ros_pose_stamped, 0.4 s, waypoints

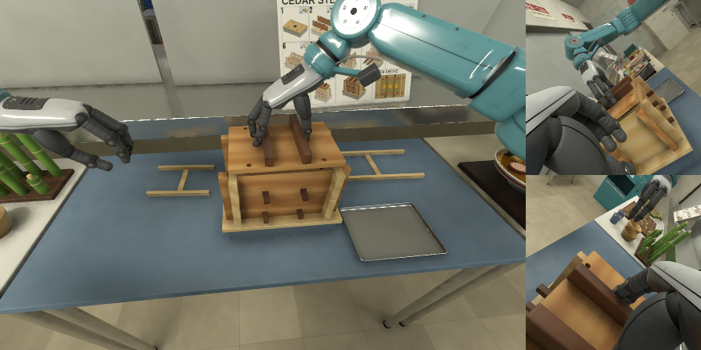R 548 -80 237, 0 1 -100, 0 100 1, 85, tips 15 -5 124, 23 98 127, 6 92 125. L 484 214 256, 7 -40 -91, -17 90 -40, 23, tips 15 -28 125, 24 -66 125, 6 -66 125. Base. Head -5 45. Camera 176 -8 499, 71 -7 -70, -9 -100 0
right_pose: {position: {x: 0.5482, y: -0.0801, z: 0.2370}, orientation: {x: -0.001, y: -1.000, z: -0.004, w: 0.002}}
right_gripper: {position: 0.0847}
right_thumb: {thumb_x: 0.0151, thumb_y: -0.0049, thumb_z: 0.1245}
right_index: {index_x: 0.0233, index_y: 0.0978, index_z: 0.1267}
right_middle: {middle_x: 0.0062, middle_y: 0.0919, middle_z: 0.1253}
left_pose: {position: {x: 0.4841, y: 0.2141, z: 0.2565}, orientation: {x: -0.091, y: 0.974, z: -0.206, w: 0.017}}
left_gripper: {position: 0.0226}
left_thumb: {thumb_x: 0.0147, thumb_y: -0.0279, thumb_z: 0.1246}
left_index: {index_x: 0.0238, index_y: -0.0656, index_z: 0.1254}
left_middle: {middle_x: 0.0063, middle_y: -0.0655, middle_z: 0.1253}
base: {forward: 0.0000, left: 0.0000, turn_left: 0.000}
head: {pan: -0.095, tilt: 0.778}

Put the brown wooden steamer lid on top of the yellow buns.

right_pose: {position: {x: 0.5483, y: -0.0802, z: 0.2289}, orientation: {x: -0.006, y: -1.000, z: -0.004, w: 0.002}}
right_gripper: {position: 0.0696}
right_thumb: {thumb_x: 0.0162, thumb_y: 0.0151, thumb_z: 0.1274}
right_index: {index_x: 0.0225, index_y: 0.0928, index_z: 0.1275}
right_middle: {middle_x: 0.0063, middle_y: 0.0822, middle_z: 0.1248}
left_gripper: {position: 0.0227}
left_thumb: {thumb_x: 0.0149, thumb_y: -0.0279, thumb_z: 0.1246}
left_middle: {middle_x: 0.0063, middle_y: -0.0656, middle_z: 0.1253}
head: {pan: -0.096, tilt: 0.779}
